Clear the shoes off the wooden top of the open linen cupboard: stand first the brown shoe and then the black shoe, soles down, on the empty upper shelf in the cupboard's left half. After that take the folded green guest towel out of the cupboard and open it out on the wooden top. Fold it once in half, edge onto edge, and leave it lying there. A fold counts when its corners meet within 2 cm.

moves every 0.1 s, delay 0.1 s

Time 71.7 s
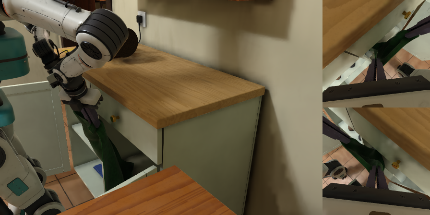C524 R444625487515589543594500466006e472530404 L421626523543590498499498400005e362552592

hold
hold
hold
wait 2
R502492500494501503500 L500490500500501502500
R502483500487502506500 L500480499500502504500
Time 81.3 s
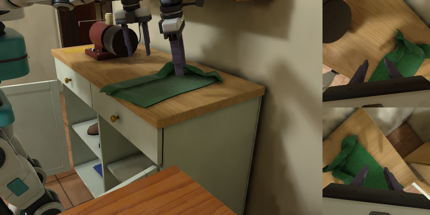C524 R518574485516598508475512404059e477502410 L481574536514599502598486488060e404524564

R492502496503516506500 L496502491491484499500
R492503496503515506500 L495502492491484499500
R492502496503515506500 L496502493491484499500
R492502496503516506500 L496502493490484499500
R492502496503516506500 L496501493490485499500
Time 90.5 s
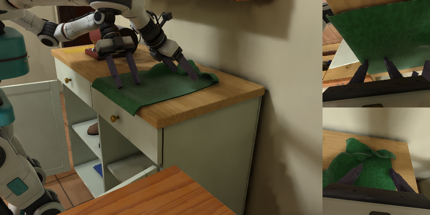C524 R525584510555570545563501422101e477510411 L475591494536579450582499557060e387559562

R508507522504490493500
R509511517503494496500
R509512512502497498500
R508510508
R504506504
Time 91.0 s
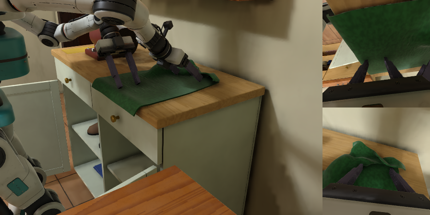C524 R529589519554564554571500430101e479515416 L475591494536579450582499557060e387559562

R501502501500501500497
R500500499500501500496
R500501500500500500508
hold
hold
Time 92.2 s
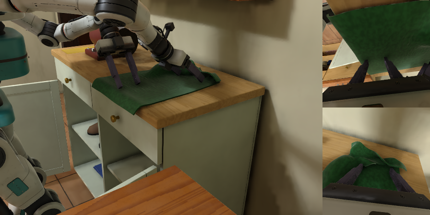C524 R532590522555563554570499429106e479516419 L475591494536579450582499557060e387559562

R515501514502501498503
R515501513502501498500
R516500513502501498503
R517500513501502497500
R517501514501502497504
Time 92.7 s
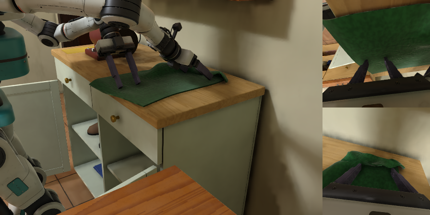C524 R540589529559559555569499427112e480518427 L475591495536579450582499557060e387559562

R517501513502501498500
R517502513502501498503
R518502514502502497500
R518502514501503497503
R518502513501503497500
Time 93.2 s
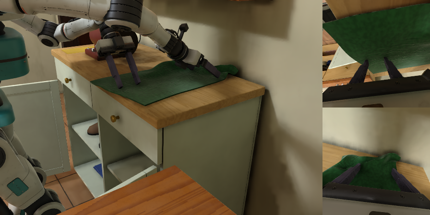C524 R548589536561555557568500427122e480521435 L475590495536579450582499558060e387559562

R519502514501503497503
R518503514501503498500
R517504513501502498503
R516504512500502497500
R515503510500503497500
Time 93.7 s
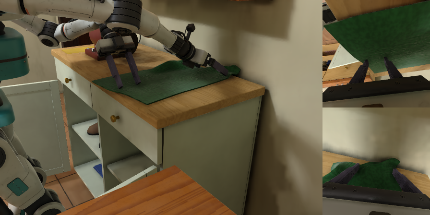C524 R557589543564551558567501426128e479524445 L475590495536579450582499558060e387559562

R510503506
hold
R503503500
hold
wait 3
R501494498
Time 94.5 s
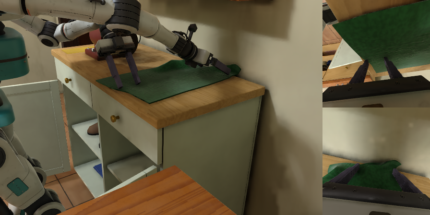C524 R558589545565550558566501425128e478525448 L475591495536579450582499557060e387559562

R498484495498501500494
R488482486496502503500
R477485474495503506489
R471489467494502507500
R469491466493502508495
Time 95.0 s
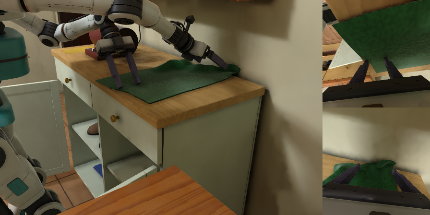C524 R551581537563557553564500423117e481514435 L475591494536579450582499557059e387559562

R470492468493502509500
R473493471494502508500
R480496477495501506500
R486497485496501504500
R493498493
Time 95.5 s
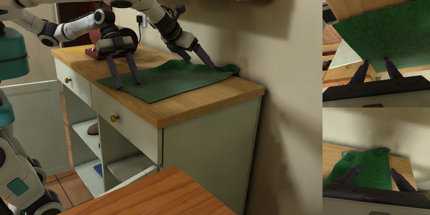C524 R538577522557569544562499421112e480505424 L475591494536579450582499557059e387559562

R497500498499500501497
R500501499500500501497
R501500500500500501497
R501500500500500500500
R500500500
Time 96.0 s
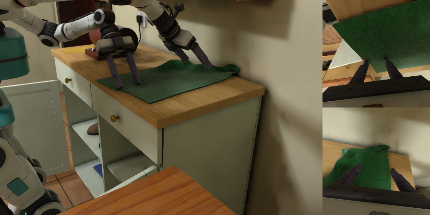C524 R537577521556571543561500421108e480505423 L475591494536579450582499557059e387559562

hold
hold
R496502489498505504500 L499498501
R492503478496510508500 L498494502
R489502472495512510500e498489495 L498491503
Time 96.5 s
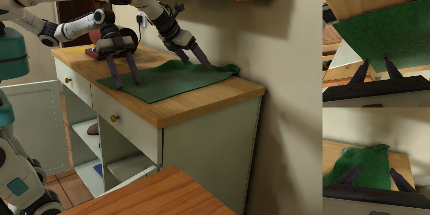C524 R536578517555574539557500418109e480504422 L474590495535579450582500557060e387559563

R488503471495513511500 L499490504501500500506
R488503472495514511500 L499492509502500502500
R488503473495514511500 L498495515504499504513
R488503475496515511500 L498497519505499504500
R489503478498515510500 L498499519506499504510
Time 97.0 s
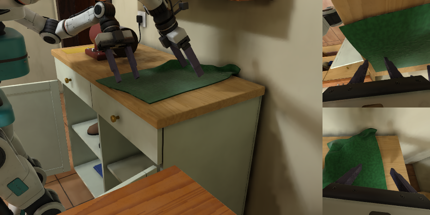C524 R529579502546587518534502406109e479500420 L473586500533582454581500558073e389555565

R490503482499515510500 L499500520507499505500
R490504486500516510500 L499500520507499505507
R490504490500516509500 L498499520506499504500
R491504492501515508500 L498499520506498504507
R492504494502516508500e500499502 L498499520507498505500
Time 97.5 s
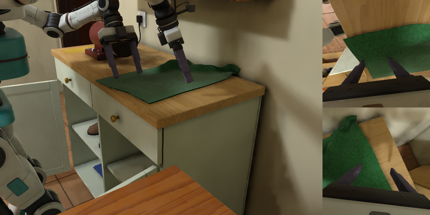C524 R524581493533594506504505400109e479500420 L472586511526590465580500560094e392549568

R492504494503516508500e500498502 L498500520507499505507
R492503495503516508500 L498499520506499505500
R492503495502516508500 L498499520506499505506
R492504495502516508500 L498500518506499504500
R491504496503516508500 L498502518506499504500
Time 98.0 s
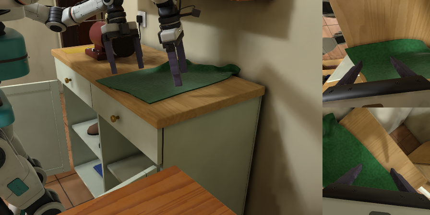C524 R519583490519598502472507404109e479501421 L471585522518595476579500562107e394543569

R491503496503516508500 L498504515504499503500
R492503495502516508500 L499505511503499502500
R492503495502515508500 L499506509
R491503496503515508500 L500506506501500501503
R491503496503516508500 L499507504
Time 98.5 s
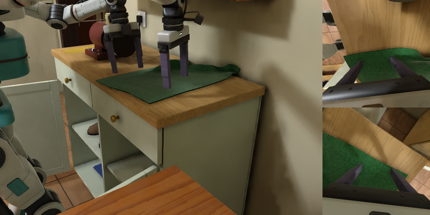C524 R514585488505600503443505418109e479503419 L470588529514597482578500563107e394542570

R492504496502516508500e499500496 L499506502
R494509497502513507500 L500506503
R495513498502510505500 L500506503
R497515499 L499506502
R499513500 L499505502
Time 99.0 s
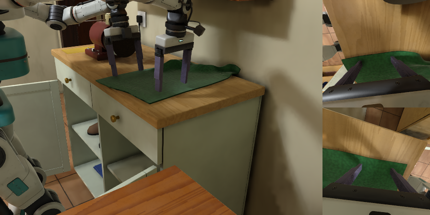C524 R511589486494600508425500434109e479506417 L470591531514597483578500563110e393544570

R500508500500500500500
R499503499
R496502495500501500500 L498502499500501500500
R492502491500502500500 L496501497
R490502489500502500500 L494501496500501500500
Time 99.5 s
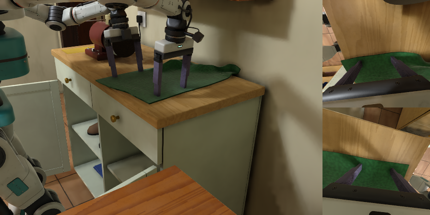C524 R509592485494599508424501435108e478506415 L469592531514597482578500562110e393544571

R490502488499502500500 L494502496500502500500
R490502488499502501500 L494501496
R489502488500502501500 L494501496500502500500
R489502488500503500500 L494502496
R490502488 L494502496500502501500
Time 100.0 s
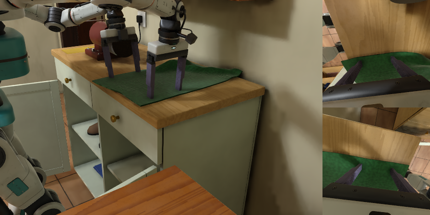C524 R504592479494599508421501439108e476506407 L466592529514597482580499560110e391546572

R490502488500502500500 L494501496
R490502488500502501500 L494501495500502500500
R490502489499502501500 L495502495
R491502490499502500500 L496501497500501500500
R494502493 L497501498
